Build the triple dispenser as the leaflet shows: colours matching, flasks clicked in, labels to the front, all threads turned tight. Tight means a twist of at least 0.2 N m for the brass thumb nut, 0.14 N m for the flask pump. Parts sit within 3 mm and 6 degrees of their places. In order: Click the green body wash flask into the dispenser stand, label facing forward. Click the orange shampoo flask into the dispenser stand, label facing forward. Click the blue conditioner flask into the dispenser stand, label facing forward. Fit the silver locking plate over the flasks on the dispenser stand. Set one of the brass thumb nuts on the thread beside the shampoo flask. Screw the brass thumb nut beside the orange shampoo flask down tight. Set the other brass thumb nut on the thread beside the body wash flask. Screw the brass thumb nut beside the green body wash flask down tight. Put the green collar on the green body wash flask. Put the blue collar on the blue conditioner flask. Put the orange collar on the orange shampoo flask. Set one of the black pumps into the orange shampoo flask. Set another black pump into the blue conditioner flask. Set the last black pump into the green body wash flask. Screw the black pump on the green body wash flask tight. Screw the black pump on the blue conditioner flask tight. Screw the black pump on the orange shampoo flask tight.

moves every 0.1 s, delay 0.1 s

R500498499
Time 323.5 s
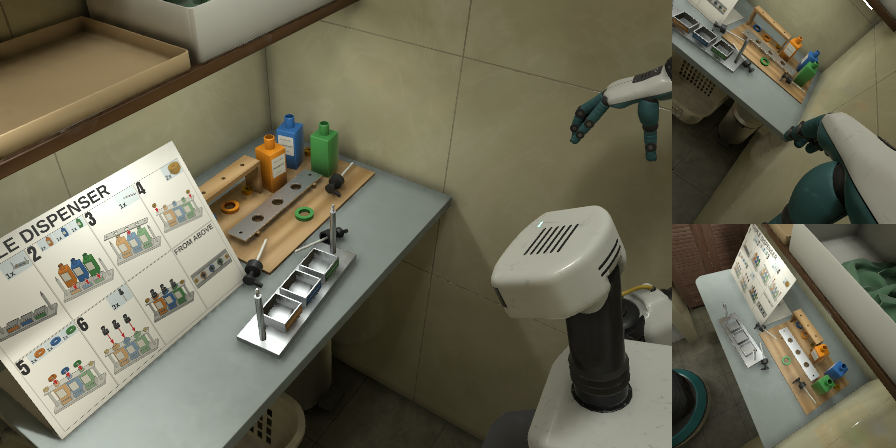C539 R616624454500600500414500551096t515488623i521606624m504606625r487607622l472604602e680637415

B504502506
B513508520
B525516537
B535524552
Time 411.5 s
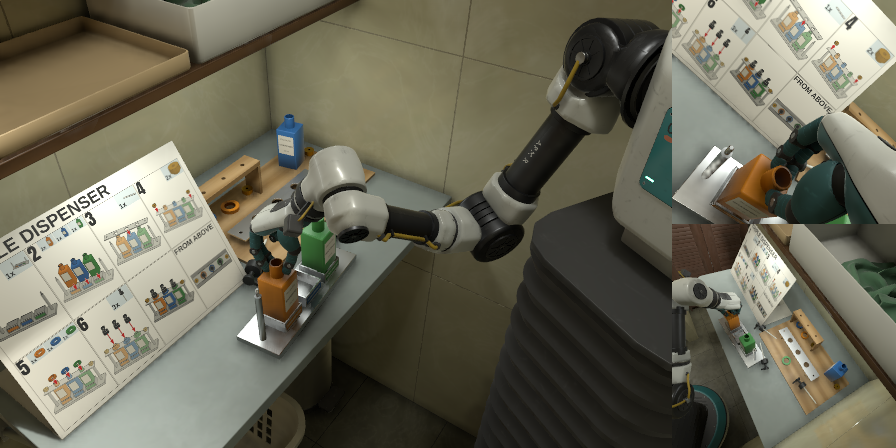C539 R478666428500600496410501543016t515529624i523562625m506558625r490543556l478541551e567656440

R501508500
R501509500
R501511499
R500510499t501512497m500498500
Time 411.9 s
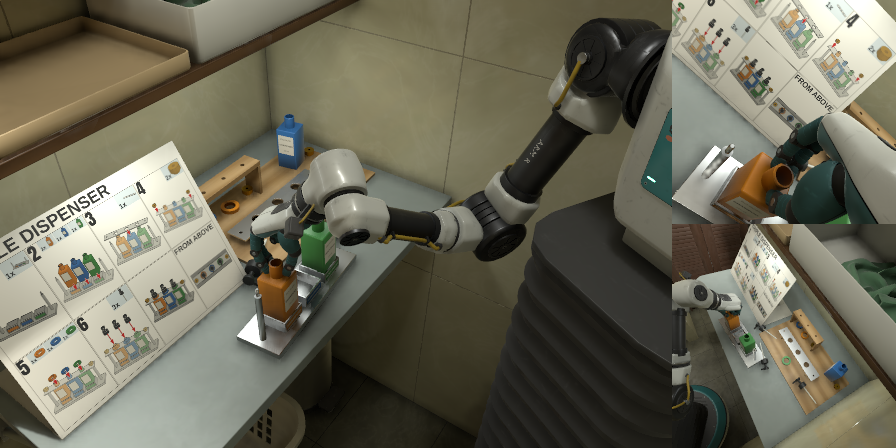C539 R477667428499600496410501543015t515529624i523562625m506557624r490543556l478541551e568656441

R501512499
R501512499501499499500i499494498m500495498
R501513499
R500514499
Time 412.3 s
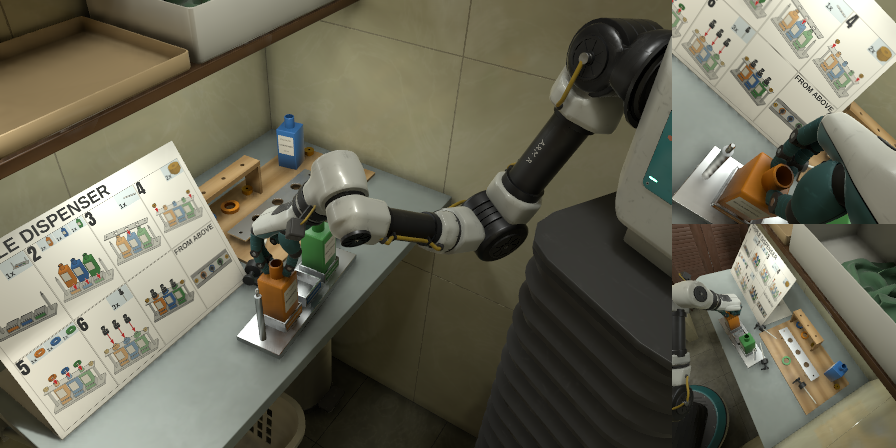C539 R478667428498600497409500542015t515529624i523561625m506556624r490543556l478541551e568656441

hold
R499500499500500499500
R500500499
hold
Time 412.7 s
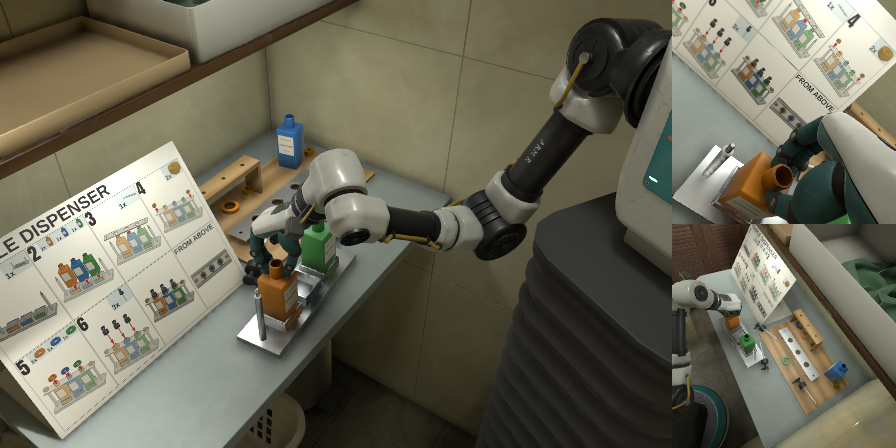C539 R477667428500600496409501542015t515529624i523561625m506556624r490543556l478541551e568656441

hold
hold
hold
R500499499
hold
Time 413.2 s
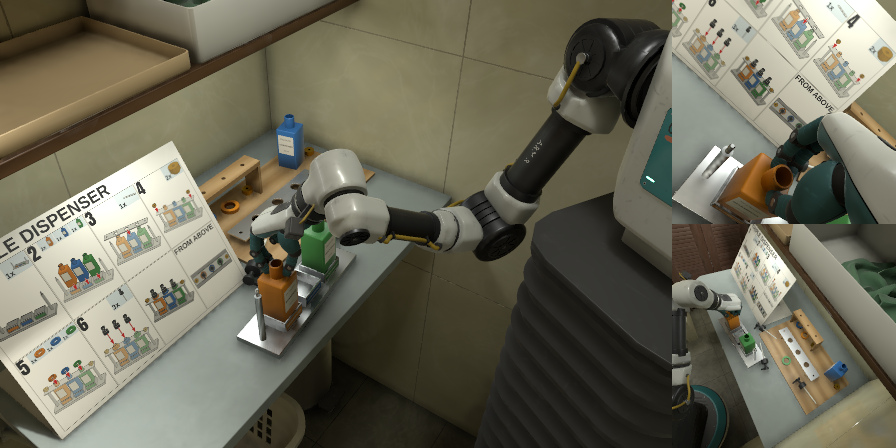C539 R477667428499600496409501542015t514529624i523561625m506556624r490543556l478541551e568656441

R500499499
hold
Rt501510498i500496499m500497499
R501500499t500503500i500499500m500499500
R501501499t500499500i500501500m500501500
Rt500497500i499503500m500503500
Rt500495500i500505500m500505500
Rt500487500i500514500m500520500r500500503l500499501
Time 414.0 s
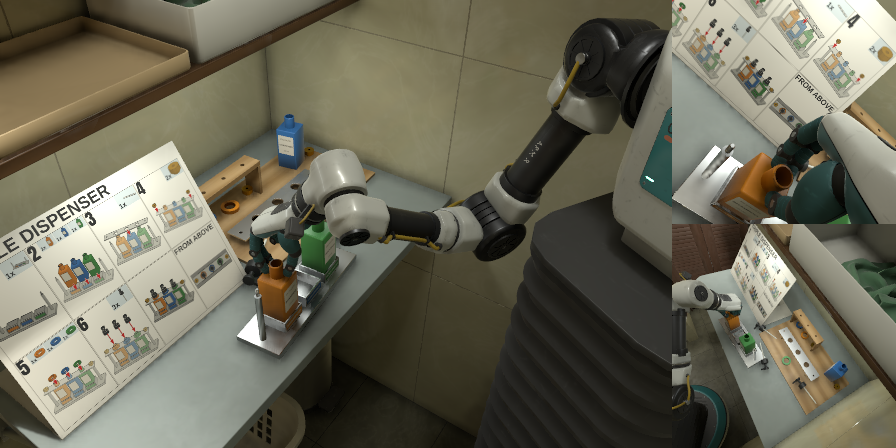C539 R477667428499600496409501542019t514527624i523563625m506558625r490543556l478541551e568656441

Rt501485500i500515500m500522500r500499504l501498505
Rt501487500i500514500m500520500r500498507l500499504
Rt501500500i500503500r500499504l500499503
Rt500505500i500497500m500498500r500500503l500500502
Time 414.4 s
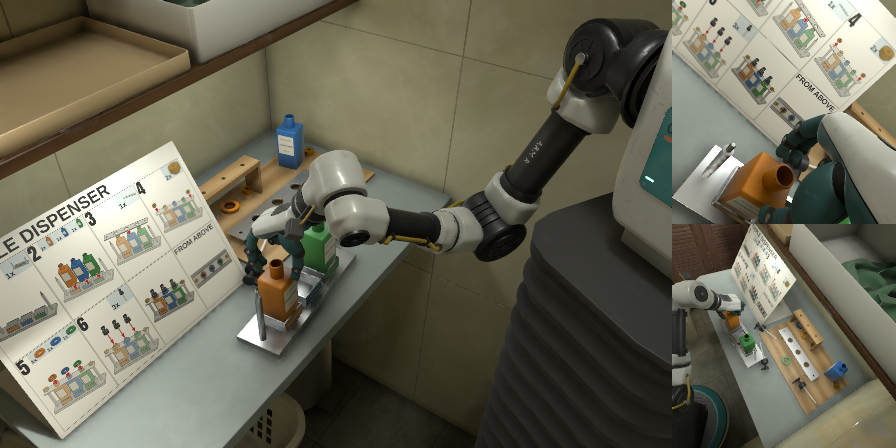C539 R477668428499600496409501542053t515512624i523580625m506581624r490541562l478540555e568656441

Rm500493501r500500502
Rl501500502
Rr500500502
Rr500500502l500500502
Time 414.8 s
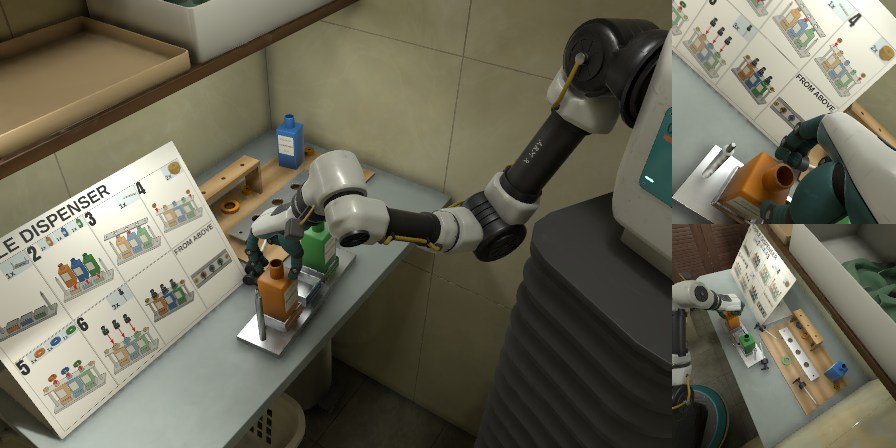C539 R477668428499600496409501542043t515518624i523576625m506576625r490541565l479539558e568656441

hold
Rr500499501l500500501
R501498499
R501492499
R502487500500501499500
R502484503499504498500
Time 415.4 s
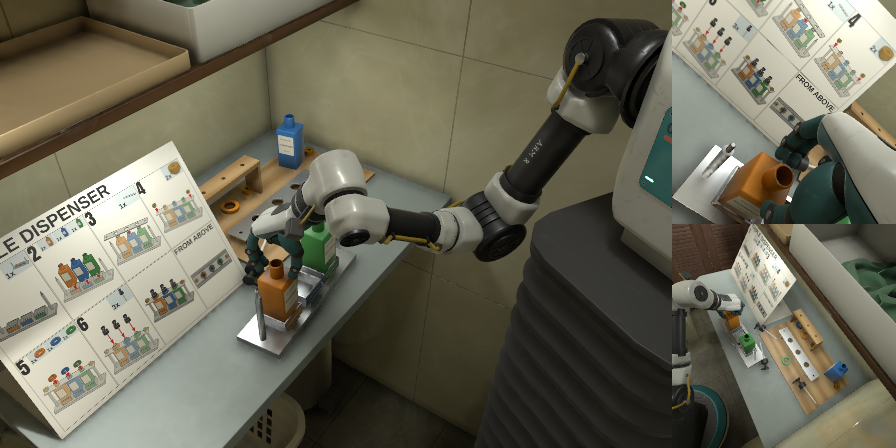C539 R478667428499600496409501542043t515518624i523576625m506576625r490540566l478539559e568656440

R501485508498508497500
R501486521499512497500
R501488535501515496500
R500491547504516497500
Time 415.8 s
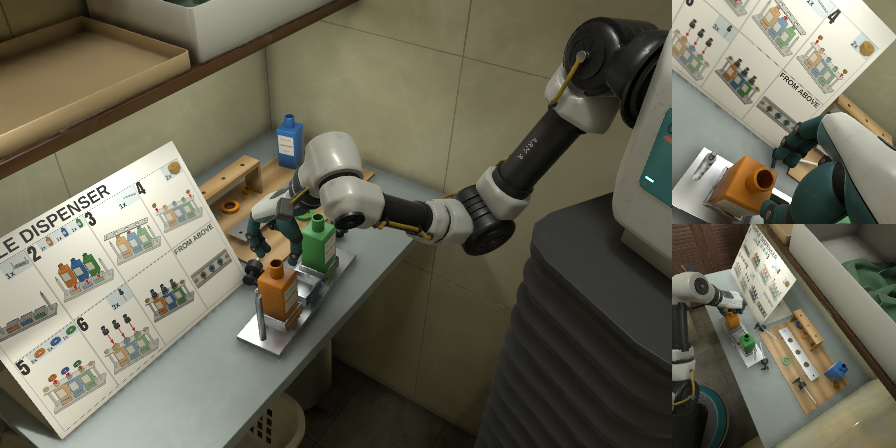C539 R478661432502600495415505552043t515518624i523576625m506576625r490540566l478539559e563654444

R499494554507516498500
R498496557509515499500
R498497556510513499500
R498497556510512500500
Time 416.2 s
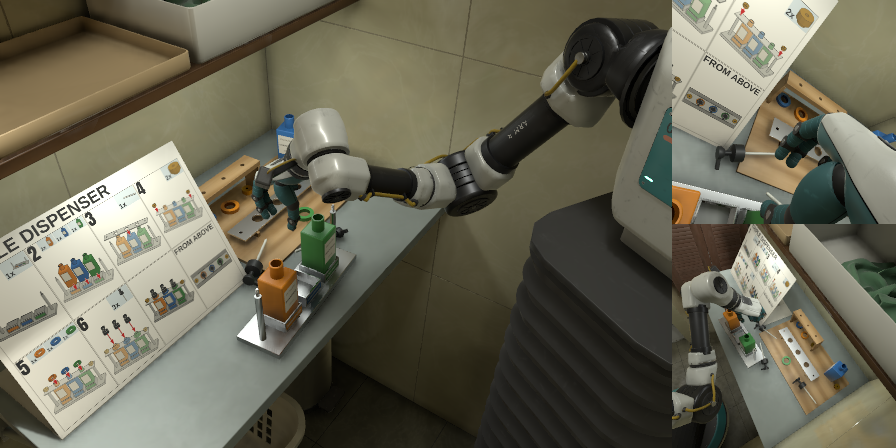C539 R478659452505600500427503568043t515518624i523576625m506576625r490540566l478539559e560647463

R498497556510513500500
R497497556510513500500
R497498556510512501500
R498498557510511501500
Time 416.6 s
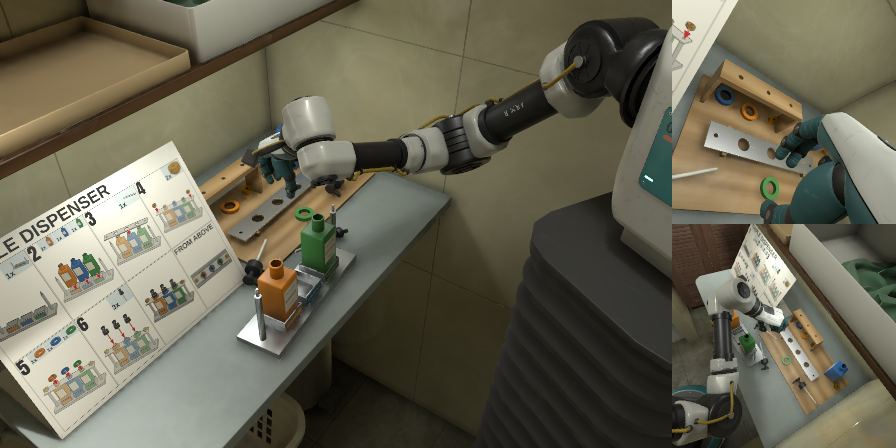C539 R477659479508599514443492582043t515518624i523576625m506576625r490540566l478539559e560637479

R498498556509511501500
R498498557508511502500
R498498557507511502500
R499498558507511503500
